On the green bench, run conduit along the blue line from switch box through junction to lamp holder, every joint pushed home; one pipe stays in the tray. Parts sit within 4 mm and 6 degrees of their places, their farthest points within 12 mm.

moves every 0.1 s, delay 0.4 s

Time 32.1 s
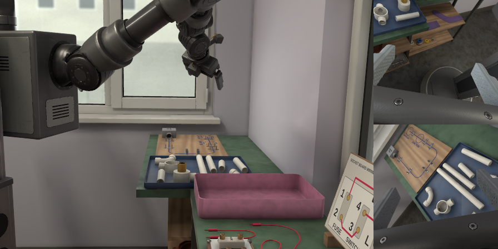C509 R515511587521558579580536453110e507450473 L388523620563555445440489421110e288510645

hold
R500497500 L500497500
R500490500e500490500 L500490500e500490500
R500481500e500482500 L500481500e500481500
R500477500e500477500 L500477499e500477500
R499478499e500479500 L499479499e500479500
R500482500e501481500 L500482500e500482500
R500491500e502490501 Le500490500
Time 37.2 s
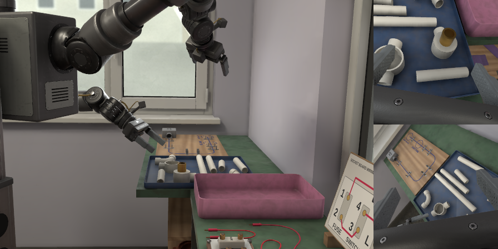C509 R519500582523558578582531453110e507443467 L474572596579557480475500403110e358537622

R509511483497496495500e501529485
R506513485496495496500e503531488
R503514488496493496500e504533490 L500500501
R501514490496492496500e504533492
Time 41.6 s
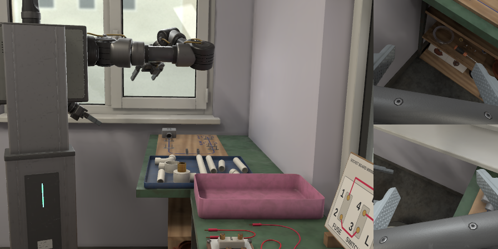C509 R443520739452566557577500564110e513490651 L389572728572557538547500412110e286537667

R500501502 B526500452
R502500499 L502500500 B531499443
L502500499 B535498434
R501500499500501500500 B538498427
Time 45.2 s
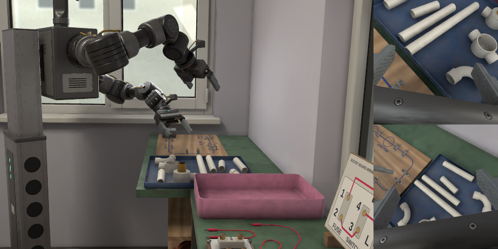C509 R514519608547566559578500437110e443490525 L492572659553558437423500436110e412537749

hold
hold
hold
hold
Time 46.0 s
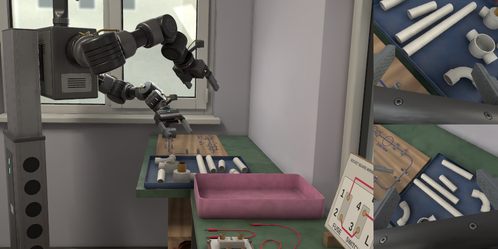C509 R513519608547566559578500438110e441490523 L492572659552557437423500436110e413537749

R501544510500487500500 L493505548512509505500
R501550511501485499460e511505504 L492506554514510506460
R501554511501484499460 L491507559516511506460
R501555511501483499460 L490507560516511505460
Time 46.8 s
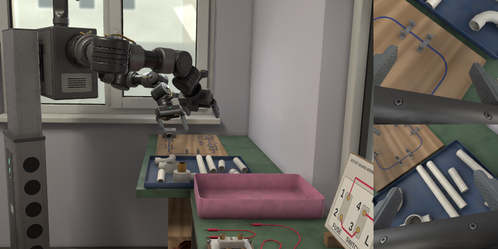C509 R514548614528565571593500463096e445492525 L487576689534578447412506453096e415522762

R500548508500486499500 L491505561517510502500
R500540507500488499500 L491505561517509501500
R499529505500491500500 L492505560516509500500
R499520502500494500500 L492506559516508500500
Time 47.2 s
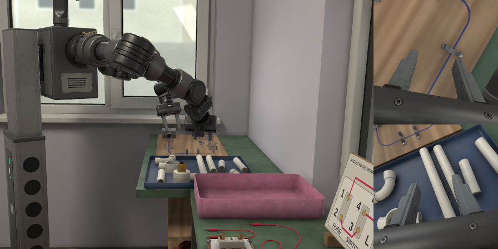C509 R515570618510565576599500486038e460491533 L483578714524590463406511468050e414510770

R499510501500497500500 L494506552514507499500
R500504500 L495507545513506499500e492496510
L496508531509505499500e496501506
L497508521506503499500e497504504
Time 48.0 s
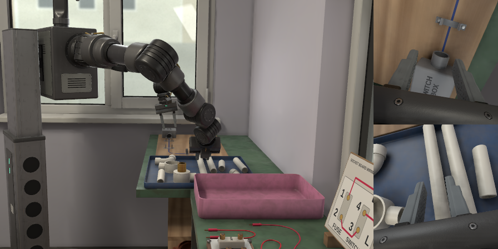C509 R514588621497564576600500505028e476495545 L477583756519598495402519495050e410500780

hold
R500503500 L499504500
R499507500 L499509500
R499512500 L498514500
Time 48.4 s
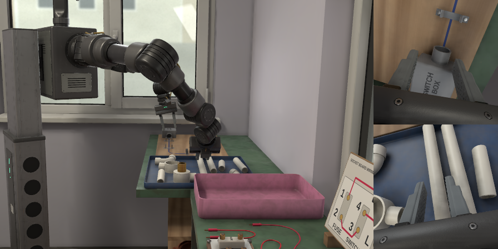C509 R514587621497564576600500504028e476495545 L477585757519598497402519496050e409500780

R499515500 L499516500
R499516500 L499518500
R499515500 L500517500
R500512500 L500513500
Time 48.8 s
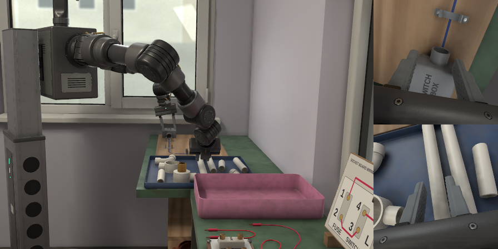C509 R514589621497564576600500504028e477495546 L476587757519598497402519496050e409502780

R500508500 L500509500
R500504500 L500505500
hold
hold
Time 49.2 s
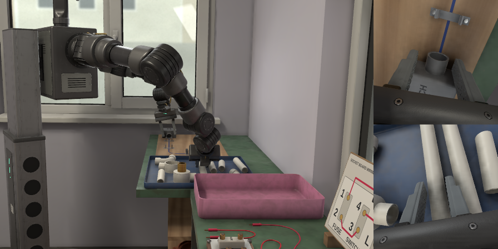C509 R514596621497564576600500505028e479498549 L476594757519598497402519496050e409506779

R499500500500500500472 L499500501501500500460
L500500500501500500460
R500500500 L500499500500500500460
L500499500500500500465
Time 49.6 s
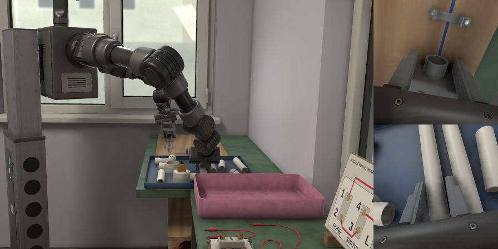C509 R514597621497564576600500504028e480499550 L476596757519598497402519496050e409507778

hold
hold
hold
hold
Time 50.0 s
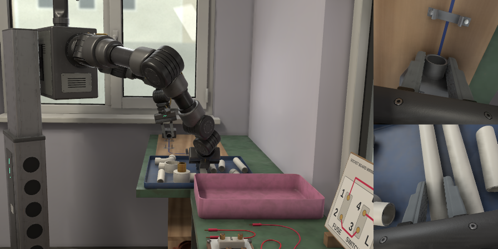C509 R514597621497564576600500504023e480499550 L476596757519598498402519496030e409507778

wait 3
L500498501
hold
hold
R499492501
R498483503
R495473509
R491469518
R484475533501500500500 L500498500500500500500
R478485544
R475493551
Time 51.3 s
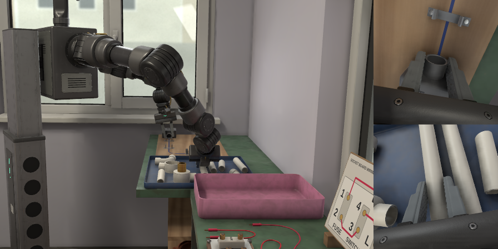C509 R514593621497565576600500504023e478497547 L476596757519598498402519496030e409507778

R474497552
R473499553
R473499553 L500498501
R474499553
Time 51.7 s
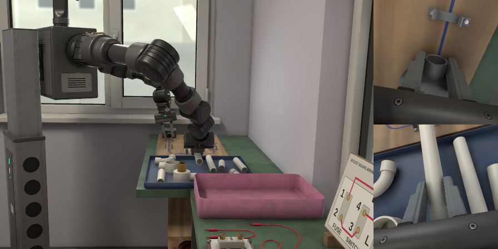C509 R508585633497564577600500504023e477495546 L476596757519598498402519496030e409507778

R474499554
R473499553
R473499553e523513544
R473501552
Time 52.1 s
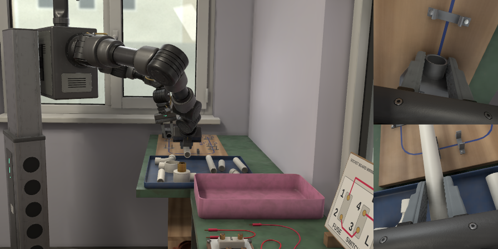C509 R497584655497564577600500504023e485499555 L476596757519598497402519496030e409507778

R475503553
R483506554
R491509555
R497507551e510510553
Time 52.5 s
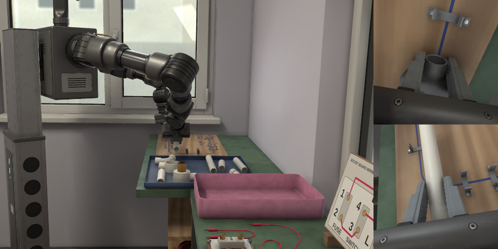C509 R486584676497564577600500504023e494505571 L476596757519598497402519496030e409507778

R498505543
R499502533
R499502522
R499500511
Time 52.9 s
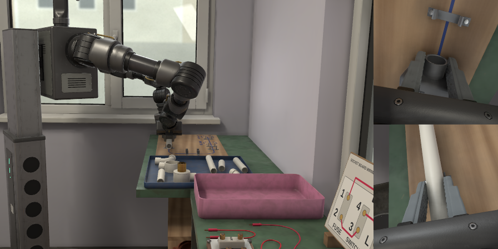C509 R479587699497564577600500504023e500512593 L476596757519598497402519496030e409507778

hold
R500499500
hold
hold
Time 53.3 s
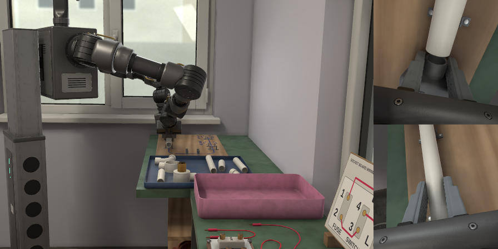C509 R478589713497564577600500504023e501514608 L476596757519598497402518496030e409507778

R500500500498500500500 L500499501
R500501500497500500500 L500500501
R499501501495500500500
R499503501494500500500
R500503501494500500500
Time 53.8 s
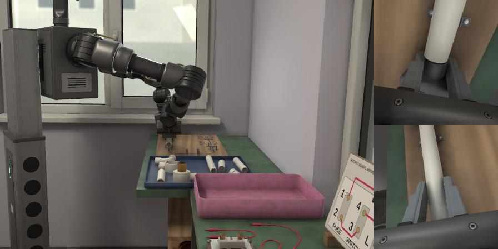C509 R478589714497564577600500504023e501515609 L476596757519598497402518496030e409507778

R501505501496500500500
R500503504498500500500
R500501507
R500500509
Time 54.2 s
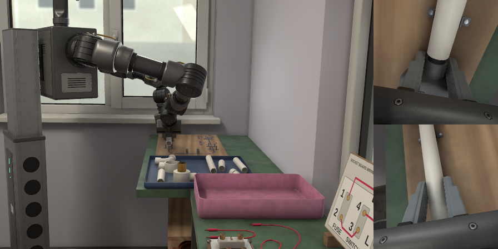C509 R478589715497569573600500504023e502512612 L476596757519598497402518496030e409507778

R500500511
R500500511
R500501510502500500500
R500504508504500500500
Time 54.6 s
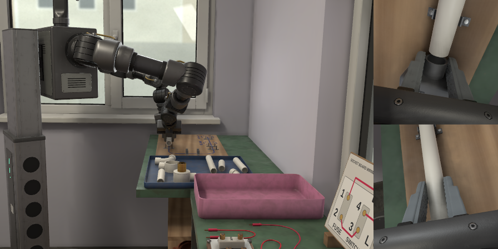C509 R478591715497572570600500504023e502512615 L476596757519598497402519496030e409507778

R500507506506500500500 L500500500
R499509505507500500500 L500500498
R500509506506500500500 L500500495
R500506509504500500500 L501500491
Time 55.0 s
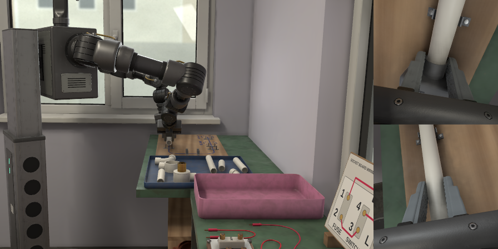C509 R478591719497571570600500504023e502512618 L476596757519598497402519496030e409507778

R499503511 L501500488
R499501511501501500500 L501500484
R499502515 L501500481
R499502516502500500500 L501500481
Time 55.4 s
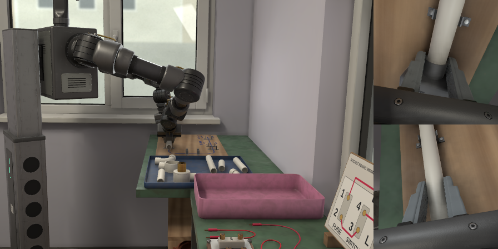C509 R478594721496565576600500505023e500519616 L476596757519598498402519496030e409507778

R499502517 L501501485
L501501490
R499502514
L500501490
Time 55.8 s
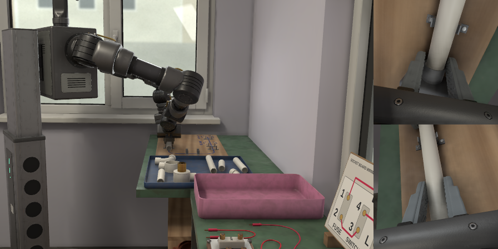C509 R478595722497564576600500504024e500520618 L476596755519598500402519496030e411507776

R499502515
R499502514 L500501490
R499501512 L500501492
R500500508 L500500495
R500499504501500500500 L500500497497501500510
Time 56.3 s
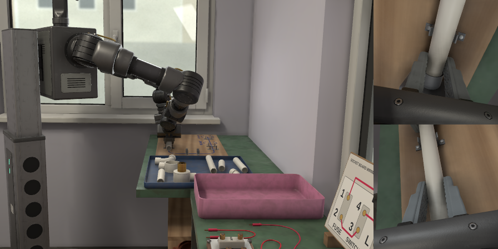C509 R478595723497564576600500504024e500520618 L477596753519598500402519496024e411507776

R500499501 L500499499497501500508
R500498500500500500500 L500499500
hold
R500498499 L499500498
R500499498 L500500494
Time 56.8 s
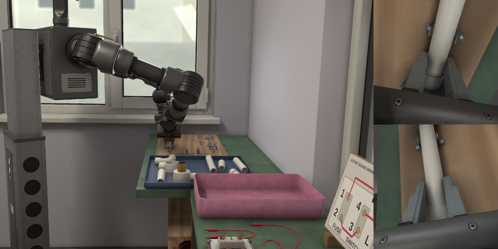C509 R478595723497564576600500504023e500520618 L477596753519598499402519496024e411507776

L501500490
L501500486
R500499498501500500512 L500500487500500500468
R500499499 L500500490
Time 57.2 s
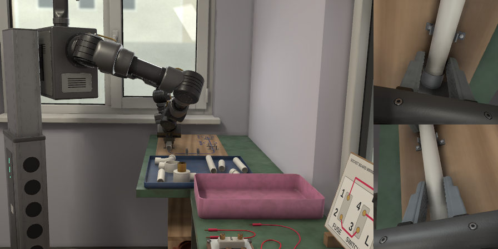C509 R478595723497565576600500504023e500520618 L477595753519598497402519496032e410507777

R500499500
hold
hold
hold
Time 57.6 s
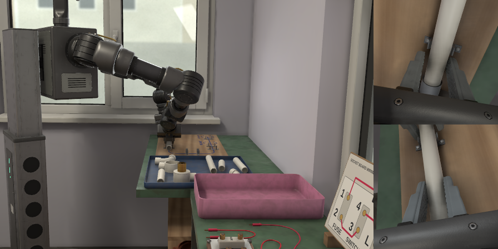C509 R478595723497565576600500504023e500520618 L477595748519598497402519496028e412508774

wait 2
R500492499e503492501
R500484497499499500500
R499478491498496500500
R497478484496491500500
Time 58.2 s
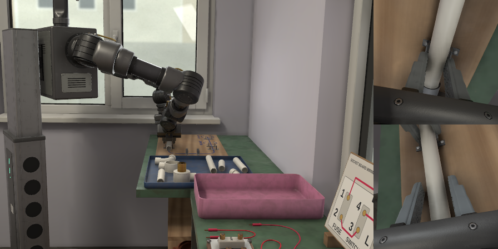C509 R478595723497564577600500504035e500520617 L477595748519598498402519496024e412508774

R496483475494486499500
R495489467493483499508
R493495461492481499500
R494500459492481498500
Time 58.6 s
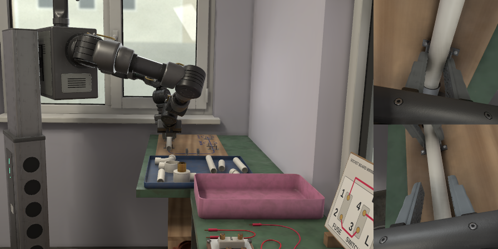C509 R478588721494566575600500508035e502515616 L477595748519598498402519496024e412508774

R494502459492480497500
R494502459492480497500e502478491
R495501459493480497500
R495502459493481496500
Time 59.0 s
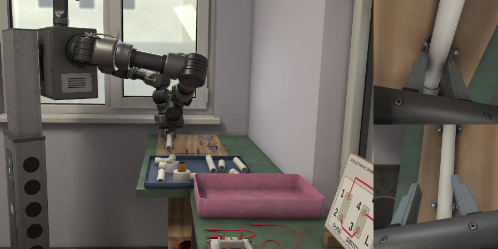C509 R475584707479573565595500531043e504504610 L477595748519598498402519496024e412508774

R495502458493481495500
R495502458493480495500
R496501459494480495500
R497501459494481494500e499493489
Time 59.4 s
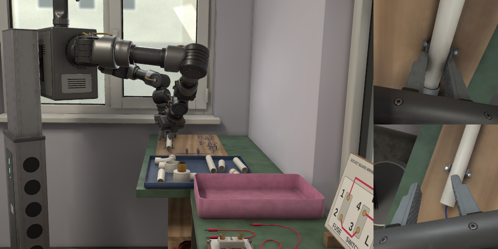C509 R473584691467580550583500556043e505496604 L477595748519598498402519496024e412508774

R496501458494481493500
R497501459495481493500
R497502459496480493500
R497502460496481493500e498499485
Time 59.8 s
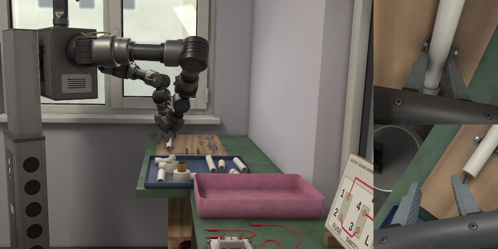C509 R472585674462586533565500576043e505490600 L477595748519598498402519496024e412508774

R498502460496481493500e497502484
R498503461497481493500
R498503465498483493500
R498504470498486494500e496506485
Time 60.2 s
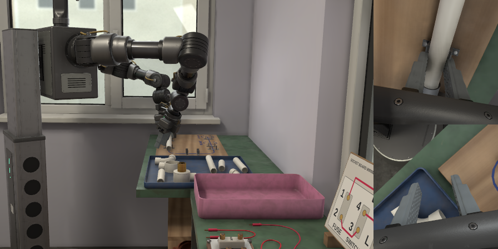C509 R471585657464592517541499591043e504487595 L477595748519598498402519496024e412508774

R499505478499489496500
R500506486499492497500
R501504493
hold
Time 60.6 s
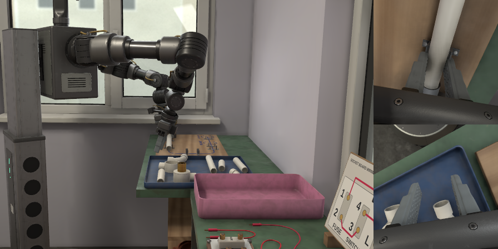C509 R470587642471595506517499598043e502487588 L477595748519598498402519496024e412508774

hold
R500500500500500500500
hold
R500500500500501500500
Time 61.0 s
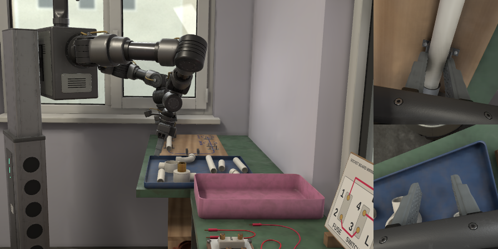C509 R470588636474597502508500600043e501489585 L477595748519598498402519496024e412508774

R501500501500504500500
R503500501500508501500
R505500502500512501500
R507499502501515501500
R508499503501518501500
R508499503501520501500
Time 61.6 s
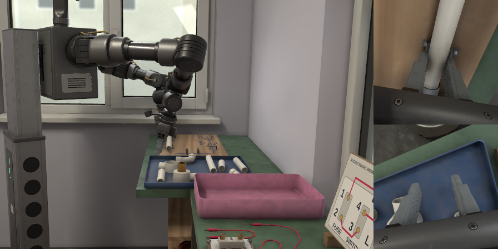C509 R470588637474597503512500599043e501489585 L477595748519598498402519496024e412508774

R508499503500520502500
R509499503501520502500
R509499504501520501500
R509499503501521501500
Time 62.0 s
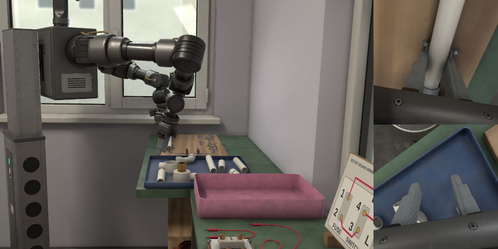C509 R473588638474596509534500594043e500490580 L477595748519598498402519496024e412508774

R509499504501520501500
R509499503501520501500e495500490
R509499503501520501500e495499490
R510499503502521501500e494500489
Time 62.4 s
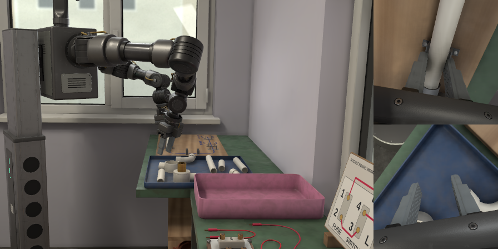C509 R477588639476595518559500581043e497490575 L477595748519598498402519496024e412508774

R510499503502521501500
R509499503501520500500
R510499503501520500500
R510499503502520500500
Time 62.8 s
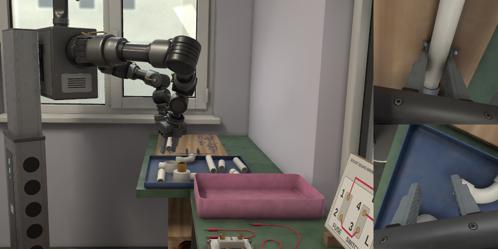C509 R480587641480595525580500560043e495491570 L477595748519598498402519496024e412508774

R510499503502520500500
R510499502502520500500
R510499502502520500500
R510500502501520500500
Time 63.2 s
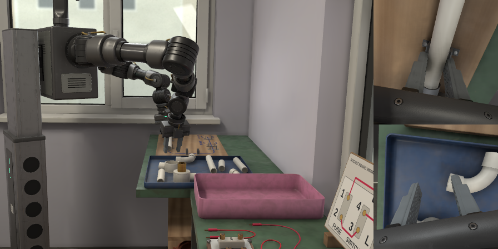C509 R485587642488594532594500534043e493491566 L477595748519598498402519496024e412508774

R510500502501520500500
R510499503502520500500
R510499502502520500500
R511500501502520500500e501498503
